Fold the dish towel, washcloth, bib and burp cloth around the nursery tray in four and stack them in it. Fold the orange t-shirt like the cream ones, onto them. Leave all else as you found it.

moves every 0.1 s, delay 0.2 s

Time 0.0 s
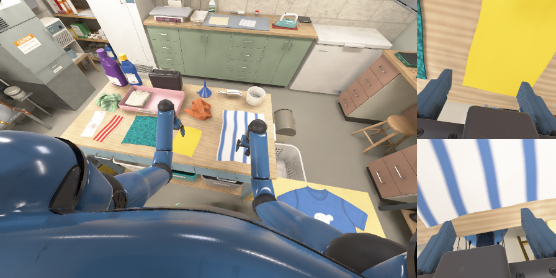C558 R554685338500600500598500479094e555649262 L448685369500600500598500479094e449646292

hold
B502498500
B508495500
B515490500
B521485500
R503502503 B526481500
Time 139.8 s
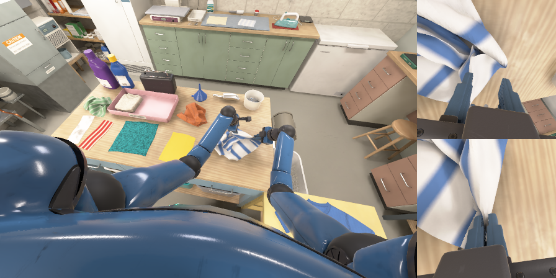C558 R576694368464585539519465592008e570645270 L545681377534591524526467591039e480637297

L491496494499515509500
L489496493500515508500
L487496493500515508500
L486496492499516509500
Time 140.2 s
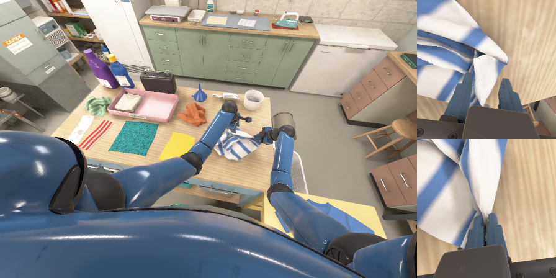C558 R576694368464585539519466592008e570645270 L540679374527595516551472581039e481636299

L485496491499516509500
L484497491499515508500
L484498490499515508500
L485498490499515509500
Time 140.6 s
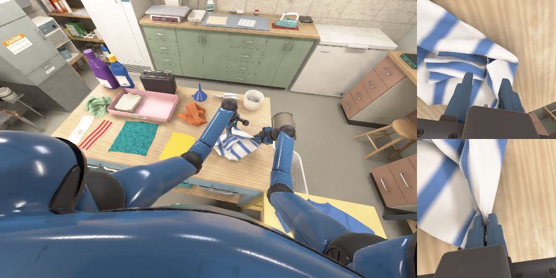C558 R576694368464585539519465592008e570645270 L535678371518598510570480568039e481636300

L486498490499515509500
L488498490500516508500
L489498491500516508500
L489499491500516507500
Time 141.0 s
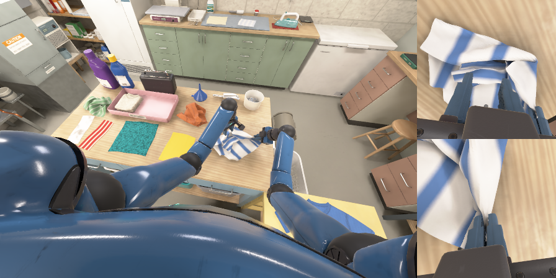C558 R576694368464585539519465592008e570645270 L528677367507600506586491550039e480637298

L491500491501516506500
L493500491502516504500
L494499491503517501500
L495501491504517500500
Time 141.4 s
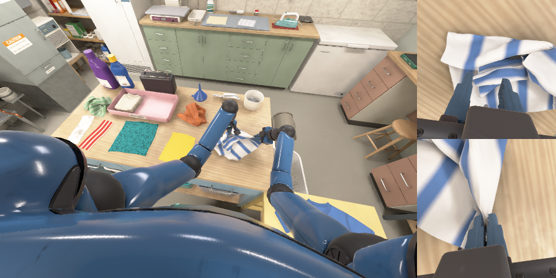C558 R576694368464585539519466592008e570645270 L524677363499600507596499526039e480639295

L496501491504517499500
L496501491504517499500
L495501491504517500500
L496501491503517500500
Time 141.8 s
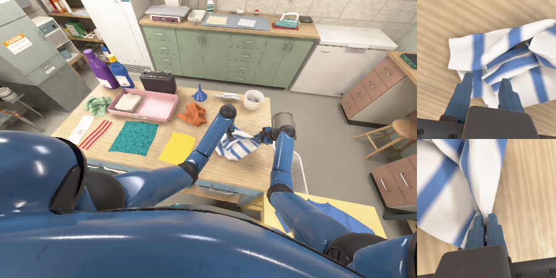C558 R576694368464585539519465592008e570645270 L522677359502599512600498500039e476644289

L497502491503517499500
L497503491504517499500
L496502491504516500500
L497502491503515500500
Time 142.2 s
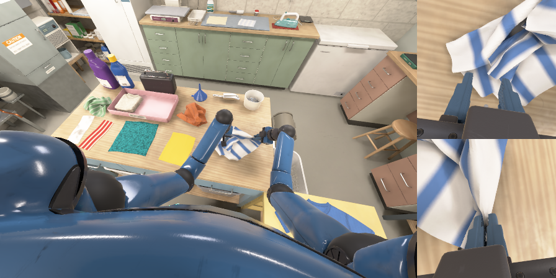C558 R576694368464585539519466592008e570645270 L520678355507598517596498473039e471647283

L498503491503514500500
L499503492503513500500
L499503494503511499500
L499502496501507499500
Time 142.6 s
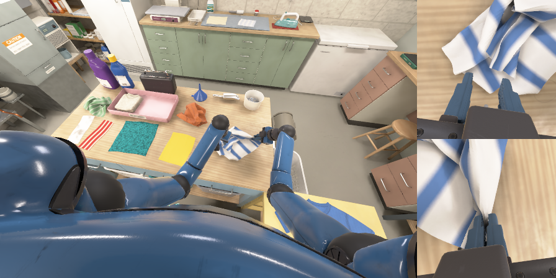C558 R576694368464585539519465592008e570645270 L519679351511597520587500451039e468650278

L500500499500502500500
hold
hold
L503504503499501501500
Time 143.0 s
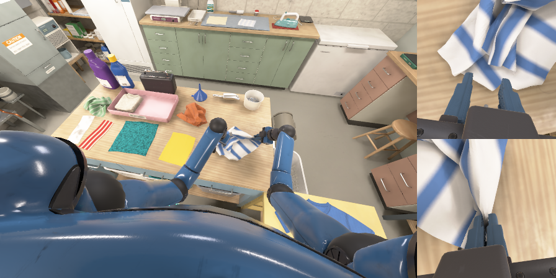C558 R576694368464585539519465592008e570645270 L519680350514597521583500444039e467650277

L507509507497503502495
L510512510496503503500
L510514511495504504490
L509515509495505504500
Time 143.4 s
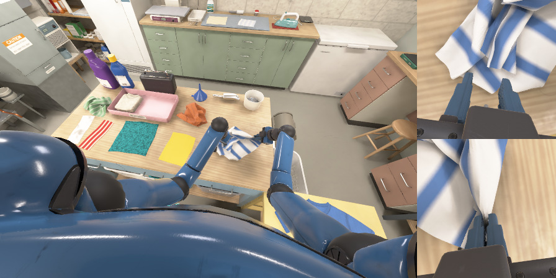C558 R576694368464585539519465592008e570645270 L521682352512598517581500442039e470648281

L507516507495504504500
L505515505496503503500
L502514502
L501514501
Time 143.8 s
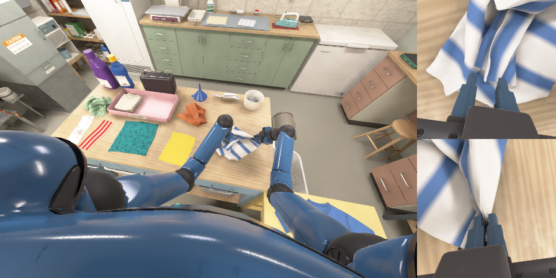C558 R576694368464585539519466592008e570645269 L524690356506599509578500437029e475644287

L501513501
L501510500
L500508500
L500505500
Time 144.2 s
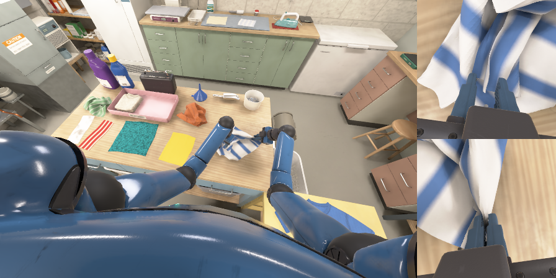C558 R576694368464585539519465592008e570645270 L525696357506599508577500436029e475644287

hold
L500500499500500500497
L500499500500500500490
L500499500500500500490
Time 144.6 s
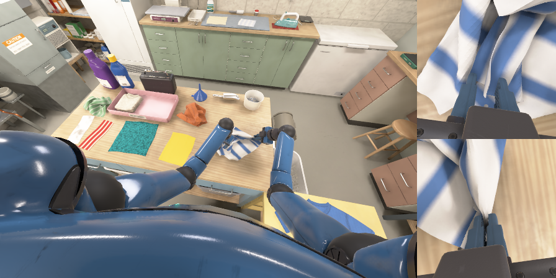C558 R576694368464585539519465592008e570645270 L525698357506599508577500436029e475645287

L500500500500500500490
hold
hold
L499499500500500500495
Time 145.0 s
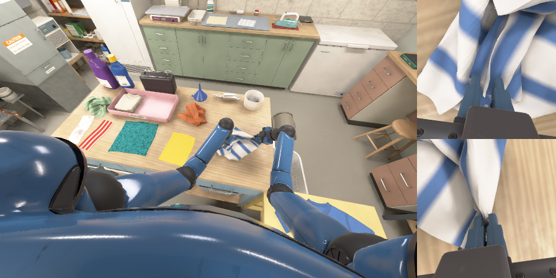C558 R576694368464585539519465592008e570645270 L525698357506599508577500436019e475644287

hold
hold
L500500499500500500486
hold
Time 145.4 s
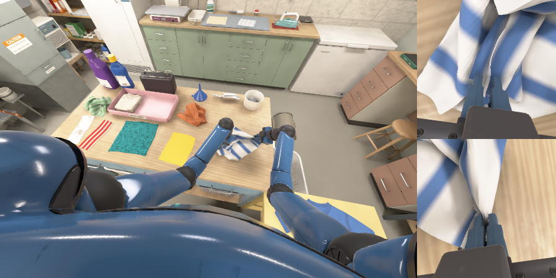C558 R576694368464585539519465592008e570645270 L525697357506599508577500436014e475645287

hold
hold
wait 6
R500497500 L498495500501502500500
R500493499500501499500 L496490500502504500500
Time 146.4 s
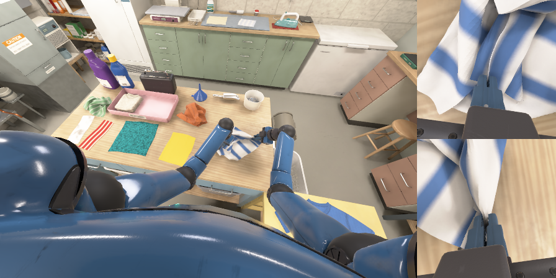C558 R576694368464585539519465592008e570645270 L525698356506599508577500436002e475645287

R499491498501501499500 L494487500503505500500
R499491498501500499500 L493486500504506500500
R500489498501500498500 L493485501504507500500
R500488498501501498500 L493484501505507501500
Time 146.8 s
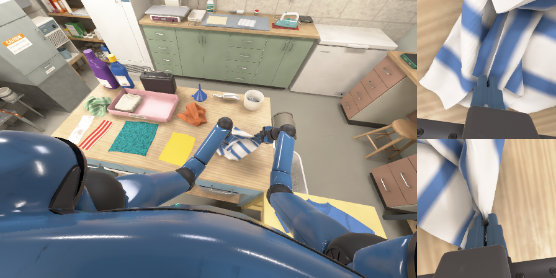C558 R575691367465585540520465591008e569645268 L523693357507599511573502432002e473646285

R500488497501501499500 L492483501505507501500
R500487497502501499500 L492482501505507500500
R500485497502501498500 L491481501505508500500
R499484497501500498500 L491479501505509500500
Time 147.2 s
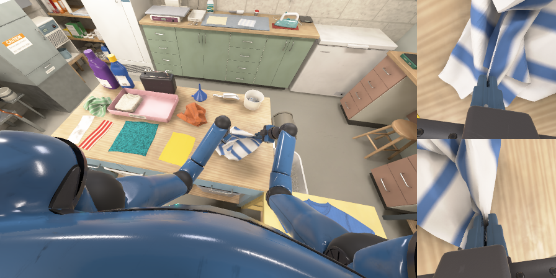C558 R576686367468585542520462591008e568647266 L520686357508598518565508425002e471648282

R499483497501500498500 L490478502505508500500
R500483496501501498500 L490478502506508501500
R500482496502501498500 L490477502506509501500
R500481496502500498500 L490476502506510500500
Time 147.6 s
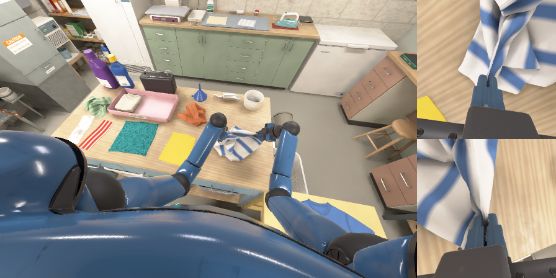C558 R575679365471585544519460590008e567647265 L516676358511596524555514418002e468649281

R499480495502501497500 L490475503506510500500
R499480495502501497500 L489475504507509501500
R499479496502501498500 L489474504507509502500
R500478496503501498500 L488474504508509503500
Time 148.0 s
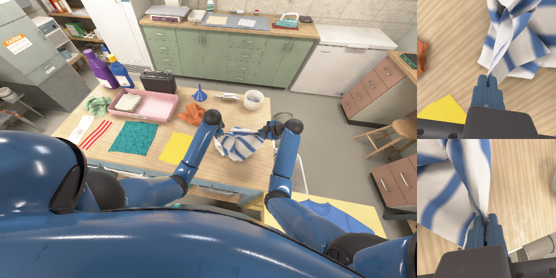C558 R575669363475584548519456588008e566648264 L510664359515593533541525412002e466649280

R500477495504501497500 L488473505509508503500
R499477494504501497500 L489473504508508503500
R499477494504501497500 L489473504508509503500
R499477494504501497500 L488473505508509502500
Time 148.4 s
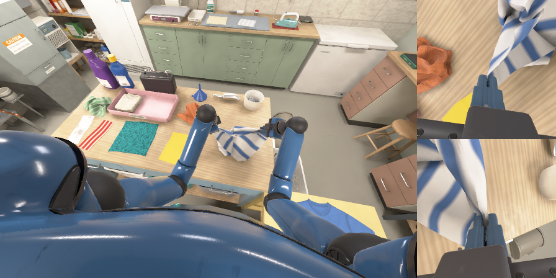C558 R575660361479583552519451585008e566648263 L506654361516590541529536411002e466649281

R499476494504501498500 L489473505508508502500
R499475494504501498500 L489473505508508503500
R500476494504501497500 L489474505508508503500
R500476494504501497500 L490474504508508502500
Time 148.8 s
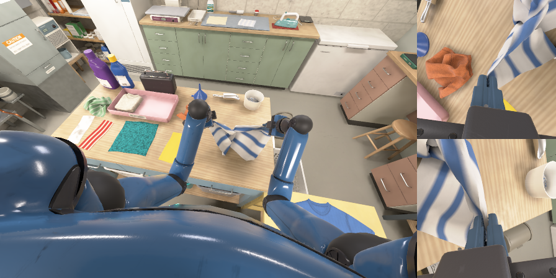C558 R575648358484580558518444581007e565649262 L500640363519584551514549414002e465648284

R499476494503502498500 L489474504508507502500
R499477494503501498500 L490475505507507503500
R499477494503501498500 L490476505507507503500
R499478494503501498500 L491477504507507502500
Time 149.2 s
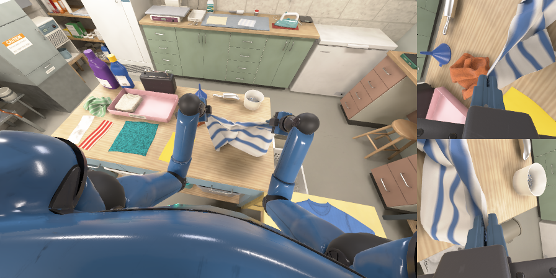C558 R574639356488577562518440578007e565648263 L496630365522579557504558419002e464647288

R499479495503501498500 L491478504506506502500
R499480495503501498500 L492480504506506502500
R499481495503501498500 L493481504506505501500
R499482494502500498500 L493482504505505501500
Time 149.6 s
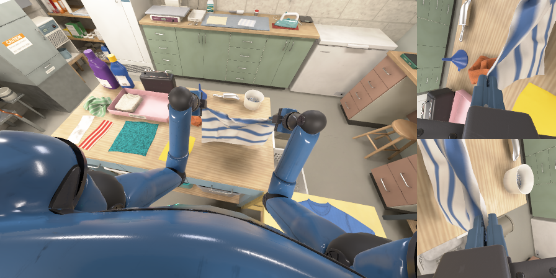C558 R574629353491574566517435574007e566647266 L492620367525574562493566425002e463645292

R500484495502500498500 L493484504505505502500
R500487496502501499500 L495486503504504501500
R500492498 L497492501
hold
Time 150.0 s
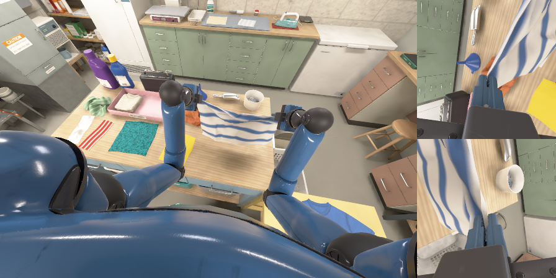C558 R574621351494572569516432572007e566646268 L489612369529569566486572432002e462643296

hold
hold
hold
hold
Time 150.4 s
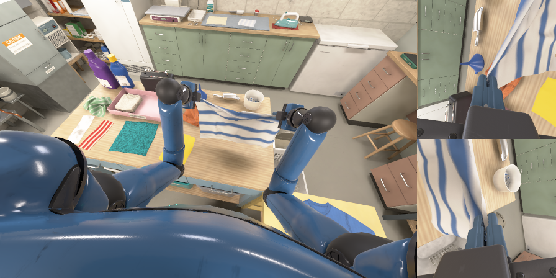C558 R574620350494572569516432572007e566646269 L488611369530569566486572432002e462643297

hold
L500499500
hold
hold
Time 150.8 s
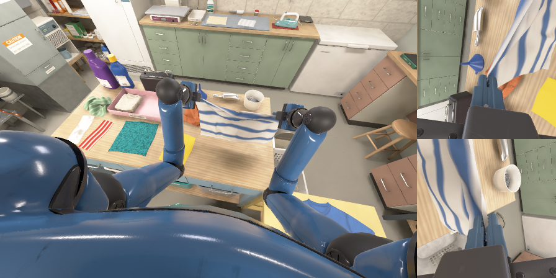C558 R574620351494572569516432572007e566646269 L488611369530569566486572432002e462643297

hold
hold
hold
hold
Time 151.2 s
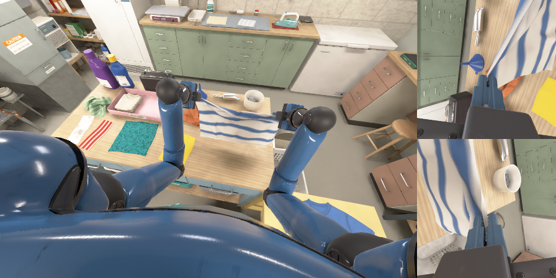C558 R574620351494572569516432572007e566646269 L488611369530569566486572432002e462643297

hold
hold
hold
hold
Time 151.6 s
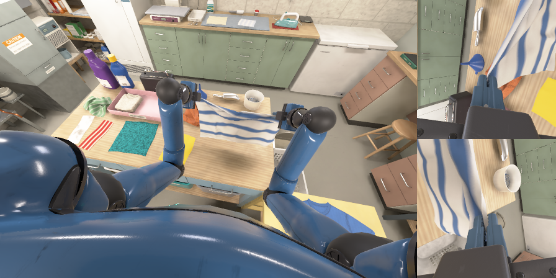C558 R574620351494572569516432572007e566646269 L488611369530569566486572432002e462643297

hold
hold
hold
hold
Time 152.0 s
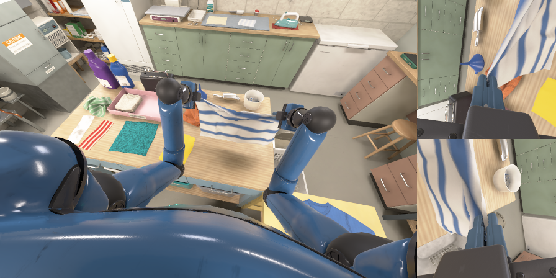C558 R574620351494572569516432572007e566646269 L488611369530569566486572432002e462643297

hold
hold
hold
hold
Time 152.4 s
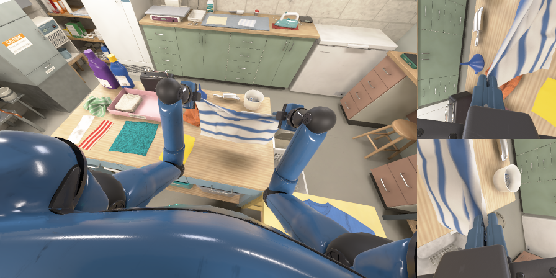C558 R574620351494572569516432572007e566646269 L488611369530569566486572432002e462643297

hold
hold
hold
hold
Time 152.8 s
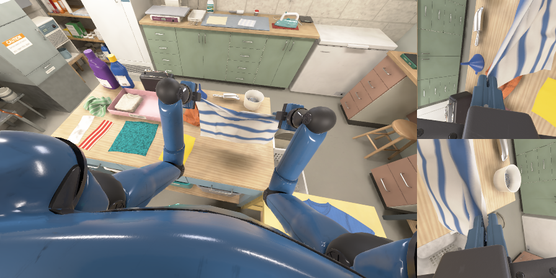C558 R574620351494572569516432572007e566646269 L488611369530569566486572432002e462643297

hold
hold
hold
hold
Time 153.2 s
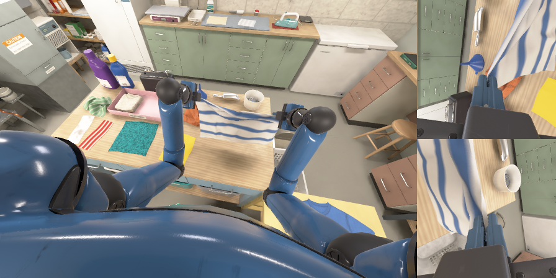C558 R574620351494572569516432572007e566646269 L488611369530569566486572432002e462643297

hold
hold
hold
hold
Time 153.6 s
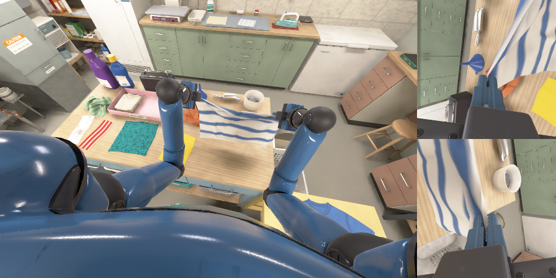C558 R574620351494572569516432572007e566646269 L488611369530569566486572432002e462643297

hold
hold
hold
hold
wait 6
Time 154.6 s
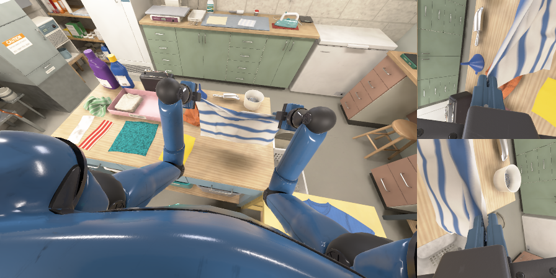C558 R574620351494572569516432572007e566646269 L488611369530569566486572432002e462643297

hold
hold
hold
hold
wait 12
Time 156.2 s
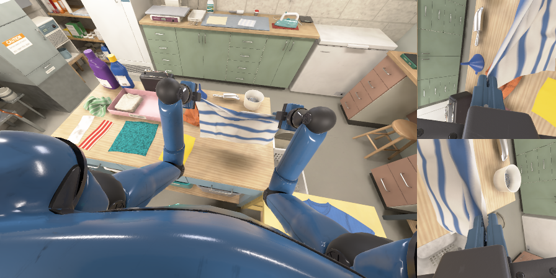C558 R574620351494572569516432572007e566646269 L488611369530569566486572432002e462643297

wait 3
B494500500
B482500500
R499498497 B468500500
B456501500
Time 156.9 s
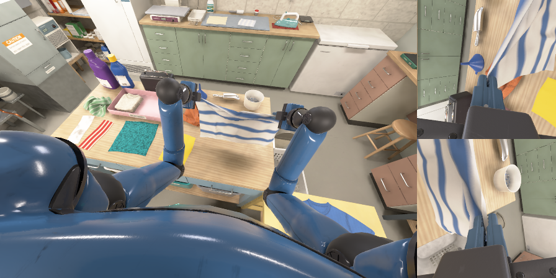C558 R574621350494572569516432572007e565646265 L488612369530569566486571431002e461643294

B447501501
B442500501
B440500500
B442501500
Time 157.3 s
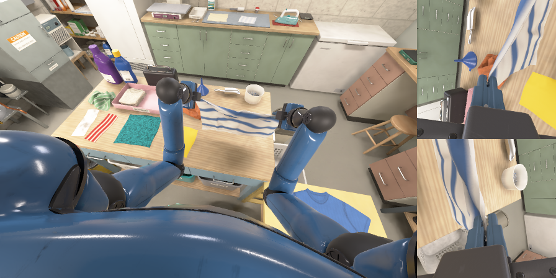C558 R574620351494572569516432572007e565646265 L488611369530569566486572432002e461643293

L501502503500500501500 B448501500
B456500500
B466500500
B479500500
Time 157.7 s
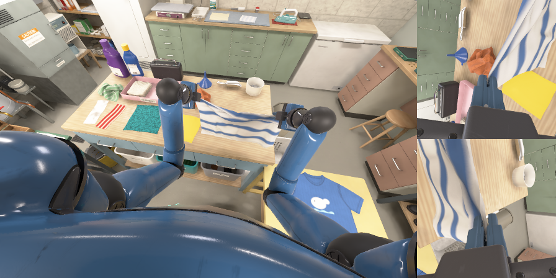C558 R574620351494572570516432571007e566646268 L488611369529569566485572432002e462643295

hold
hold
L502503507
hold
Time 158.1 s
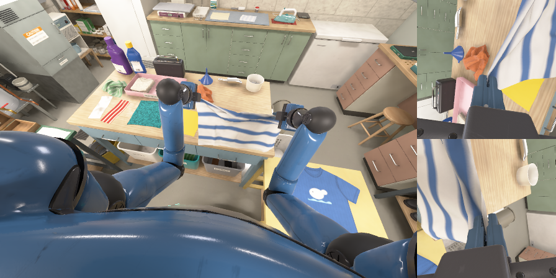C558 R574620351494571570516432571007e566646270 L488611369529569567485572432002e462643298

hold
hold
hold
hold
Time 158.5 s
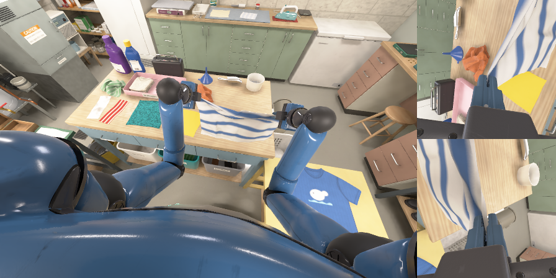C558 R574620351494572569516432572007e566646269 L488611369529569566485572432002e462643297

hold
hold
hold
R501501493501500500500 L499502494
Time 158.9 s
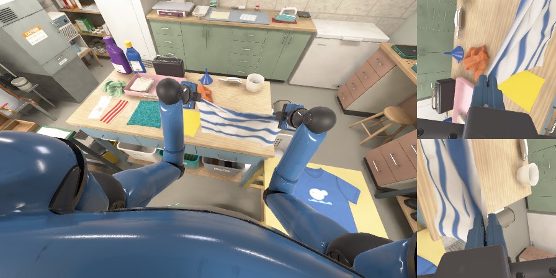C558 R574620350494572569516432572007e566646269 L488611369529569566485572432002e462643297

R501503486502500499500 L499504488501501499500
R502505483503500499500 L500506485502501498500
R502507483503500499500 L500509485501501498500
R503509483503500499500 L500511486501502499500
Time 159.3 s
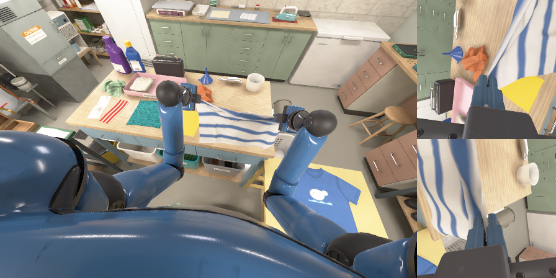C558 R574622347495570571515431570007e565648263 L488613366530568567486572433002e461645292

R502511484503500499500 L499513487501502499500
R501513485503500499500 L499514488501502498500
R500514486503500499500 L498515488
R499515487500500500500 L498517488497501500500
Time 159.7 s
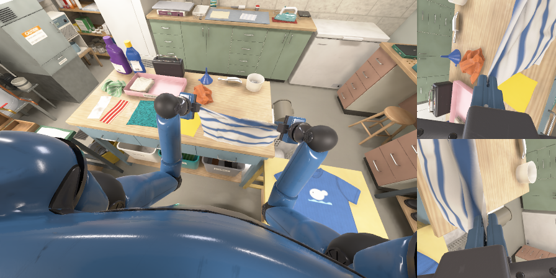C558 R575626340496567574514427567007e562652251 L488618360533566567486574434002e458650282

R498518488495500501500 L498519489494500501500
R498520490493500502500 L498520491493500502500
R498521492492500502500 L498520493493500502500
R499521493493500501500 L499519494493500502500
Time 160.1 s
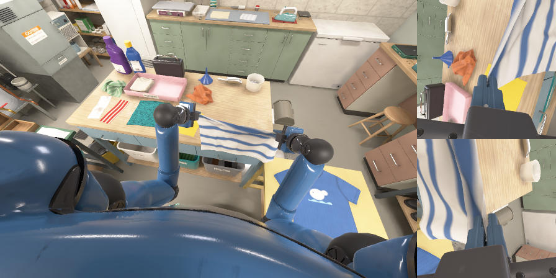C558 R575634334495569572515429569007e560654243 L487626355534570563485570430002e456652276

R499519494494500501500 L499517494494500501500
R499517494494500501500 L499515495495500501500
R499514496495500501500 L499513496496500501500
R499507498 L499507498
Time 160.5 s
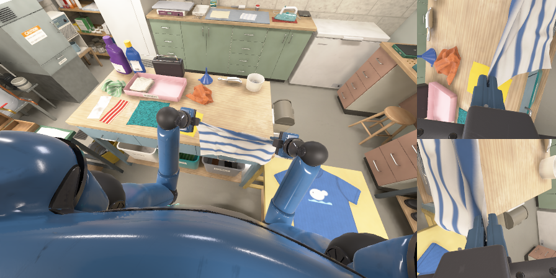C558 R574643331494576565516437576007e559654240 L487634352532576556484563424002e455653272

hold
R500500500
hold
hold
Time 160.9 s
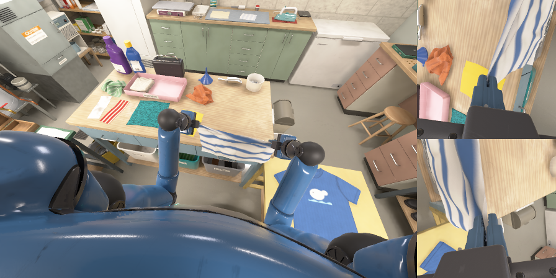C558 R574646330493578562516439578007e559655239 L487637352532578554483561422002e455653271

hold
hold
R500500499 L500499499
hold
